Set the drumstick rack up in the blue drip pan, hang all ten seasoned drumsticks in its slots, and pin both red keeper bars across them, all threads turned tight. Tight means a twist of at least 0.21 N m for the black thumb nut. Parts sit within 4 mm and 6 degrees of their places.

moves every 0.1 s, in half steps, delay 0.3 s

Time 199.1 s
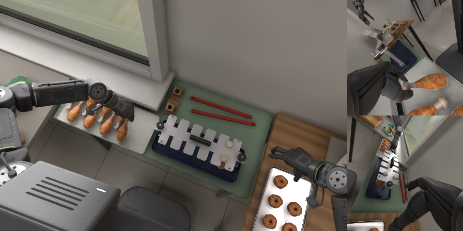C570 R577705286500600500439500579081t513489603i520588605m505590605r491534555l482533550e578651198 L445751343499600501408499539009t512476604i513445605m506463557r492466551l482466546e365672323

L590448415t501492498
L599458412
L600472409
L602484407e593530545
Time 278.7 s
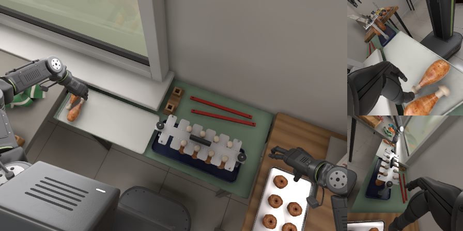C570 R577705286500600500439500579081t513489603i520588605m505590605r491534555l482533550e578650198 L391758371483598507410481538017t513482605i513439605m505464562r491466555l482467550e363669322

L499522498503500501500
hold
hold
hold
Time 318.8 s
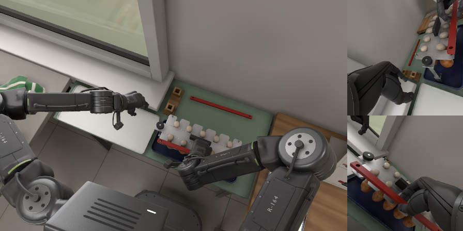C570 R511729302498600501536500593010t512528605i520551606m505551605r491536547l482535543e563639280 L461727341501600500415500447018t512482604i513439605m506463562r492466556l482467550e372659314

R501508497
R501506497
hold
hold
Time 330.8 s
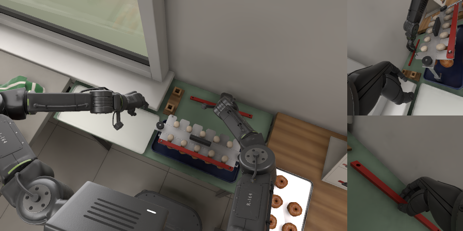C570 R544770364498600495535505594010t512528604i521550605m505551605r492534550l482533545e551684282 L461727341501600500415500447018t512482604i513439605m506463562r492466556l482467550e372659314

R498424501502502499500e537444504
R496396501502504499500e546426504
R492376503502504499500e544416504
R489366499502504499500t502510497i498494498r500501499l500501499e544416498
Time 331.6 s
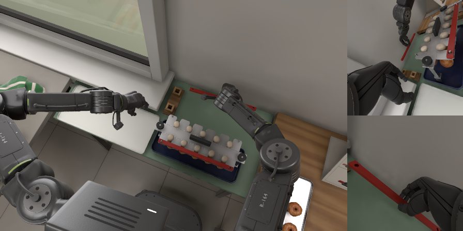C570 R542750364498600497536504593010t512528604i520550606m505551605r492535548l482534543e560669282 L461727341501600500415500447018t512482604i513439605m506463562r492466556l482467550e371659313

R440428398e540446470
R437442388e535460471
R439466381e526470477
R443488380
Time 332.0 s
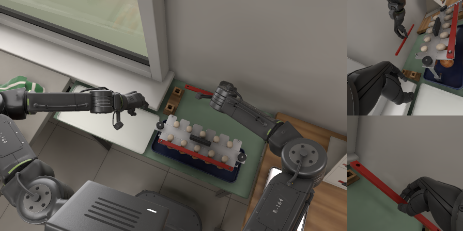C570 R535730355499600498538502593010t512528604i520550606m505551605r492535547l482535543e568656278 L461727341501600500415500447018t512482604i513439605m506463562r492466556l482467550e371659313

R452510389
R462520407
R478518440
R489512468
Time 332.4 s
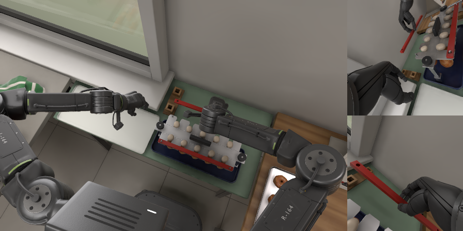C570 R525725336499600498538502593010t512528604i520550606m505551605r492535547l482535543e574651274 L461727341501600500415500447018t512482604i513439605m506463562r492466556l482467550e371659313

hold
hold
hold
hold
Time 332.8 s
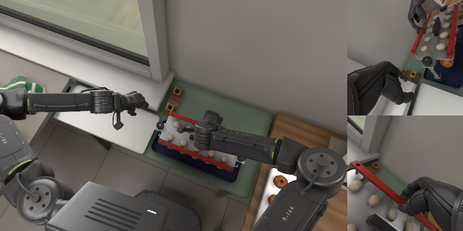C570 R521727327498600498538503593010t512528604i520550606m505551605r492535547l482535543e575653273 L461727341501600500415500447018t512482604i513439605m506463562r492466556l482467550e371659313

hold
R501500497500502500500
R499502498
R499504496
R499504496502502499500
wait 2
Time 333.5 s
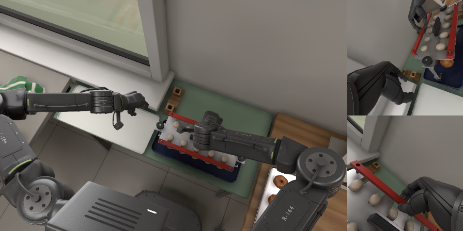C570 R521728326498600497538503592010t512528604i520550606m505551605r492535547l482535543e575653273 L461727341501600500415500447018t512482604i513439605m506463562r492466556l482467550e371659313

R501502497
R501506497
R499510498
R499510498
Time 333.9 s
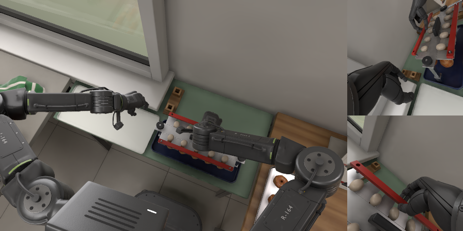C570 R521729326499600498539503592010t512528604i520550606m505551605r492535547l482535543e574654273 L461727341501600500415500447018t512482604i513439605m506463562r492466556l482467550e371659313

hold
hold
hold
hold
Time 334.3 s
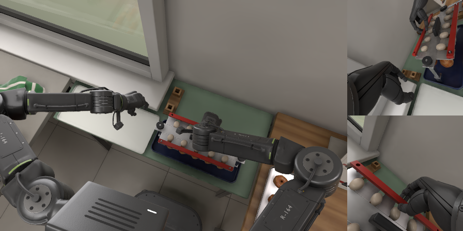C570 R521730326499600498539503592010t512528604i520550606m505551605r492535547l482535543e574655273 L461727341501600500415500447018t512482604i513439605m506463562r492466556l482467550e371659313

hold
hold
hold
R501500497t501505499i500497499m500497499e497492503
R502500499t501500500i500499500m500499500e497494503
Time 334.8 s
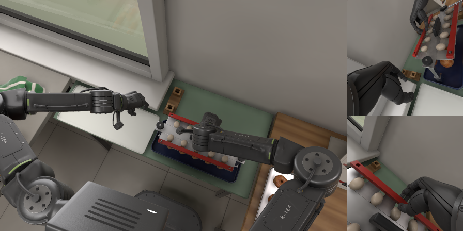C570 R521730327499600498539503592010t512528604i520550606m505551605r492535547l482535543e574655273 L461727341501600500415500447018t512482604i513439605m506463562r492466556l482467550e371659313

Rt500499500i500501500m500501500
R503500501t500498500i500502500m500502500
Rt500498500i500502500m500503500
Rt500497500i500503500
Rt500497500
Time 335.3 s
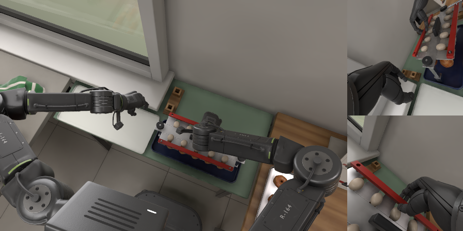C570 R521731327499600498539503592012t513527604i520552606m506552605r492535547l482535543e574654274 L461727341501600500415500447018t512482604i513439605m506463562r492466556l482467550e371659314

Rt500497500
Rt500497500
Rt500497500
hold
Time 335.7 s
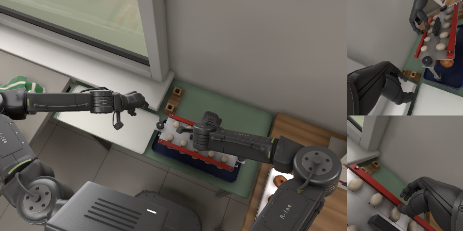C570 R521731327499600498539503592016t513526604i520554606m506554605r492535547l482535543e574654274 L461727341501600500415500447018t512482604i513439605m506463562r492466556l482467550e371659314

hold
R502474499t500494501i500504500m500503500r500500501l500500501
R508448499t500493501m500504500r500499503l500499503
R527432487500494500500t500496501r500499506l501498504
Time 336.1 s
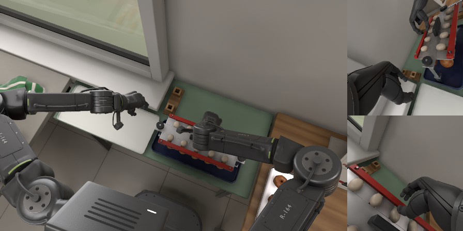C570 R521731327499600498539503592019t512524604i520555606m506555605r492535547l482535543e574654274 L461727341501600500415500447018t512482604i513439605m506463562r492466556l482467550e371659314

R552434466500488500500t500501500l501499504e552452440
R576446445500480500500l500500503e572456408
R594458428502474499500r500499502l500500502e582466380
R602468421502472499500r500500502e581478359
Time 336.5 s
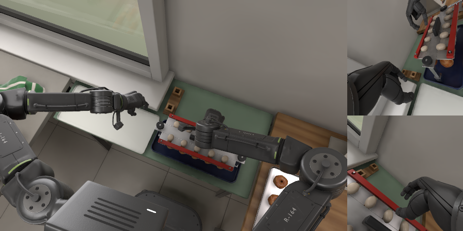C570 R523723327499600498538503593028t512518605i520559606m506558605r492534551l482533546e576651272 L461727342501600500415500447018t512482604i513439605m506463562r492466556l482467550e371659313

R603472419500472500500l500500501
R603472419500472500500r500500501l500500501
R602472419500470500500r500500501
R602472419500470500500e532528318
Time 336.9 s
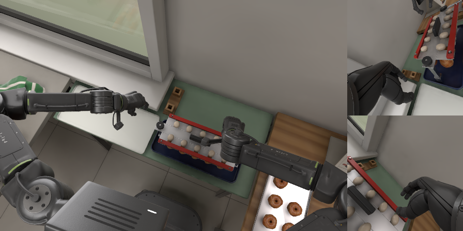C570 R536717317499600499526502597026t513520605i520559606m506559605r492534554l482533549e589644254 L461727341501600500415501447018t512482604i513439605m506463562r492466556l482467550e372659314

R602472419502470499500e512542323
R604472421502472499500e496550326
R604472421502472499500
R594474428502474499500
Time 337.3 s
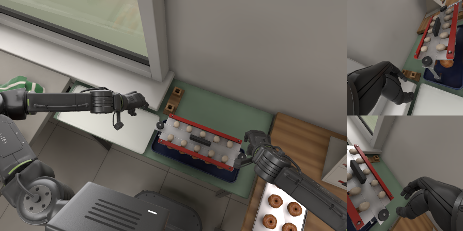C570 R553712304500600499509501600026t513520605i520559606m506559605r492534555l482533550e598645225 L461727341501600500415500447018t512482604i513439605m506463562r492466556l482467550e371659314

R578478438500478500500
R552484459500486500500
hold
hold
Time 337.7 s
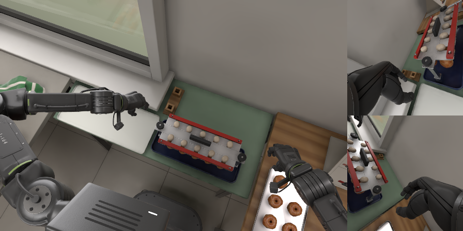C570 R572707290500600501492499600026t513520605i520559606m506559605r492534555l482533550e596654197 L461727341501600500415500447018t512482604i513439605m506463562r492466556l482467550e372659314

hold
hold
hold
hold
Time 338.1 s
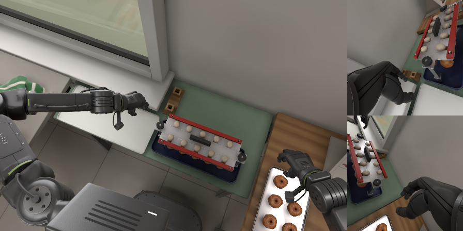C570 R577706286499600500487500599026t513520605i520559606m506559605r492534555l482533550e593656190 L461727341500600500415500447018t512482604i513439605m506463562r492466556l482467550e372659314

hold
hold
R497500499
hold
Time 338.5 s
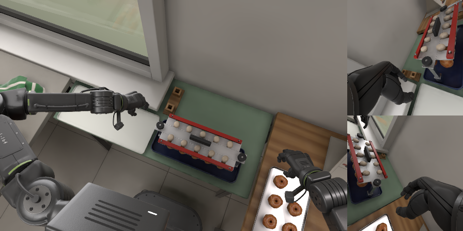C570 R577706286500600500487500599026t513520605i520559606m506559605r492534555l482533550e593656190 L461727341500600500415500447018t512482604i513439605m506463562r492466556l482467550e372659314

hold
hold
hold
hold
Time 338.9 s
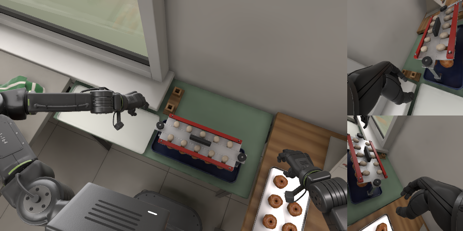C570 R577706286500600500487500599026t513520605i520559606m506559605r492534555l482533550e593656190 L461727341500600500415500447018t512482604i513439605m506463562r492466556l482467550e372659314

done
